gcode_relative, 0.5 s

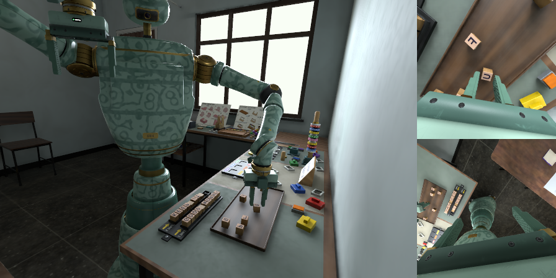R 385 -147 469, 0 0 -100, 0 -100 0, 110. L 392 370 43, -2 0 -100, 31 95 0, 31. Base. Camera 965 6 437, -93 27 -24, 27 96 4

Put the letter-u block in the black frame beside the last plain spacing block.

T2 G91 G1 X-0.6 Y-0.1 Z-12.2 A0.0 B0.0 C0.2 S30.9
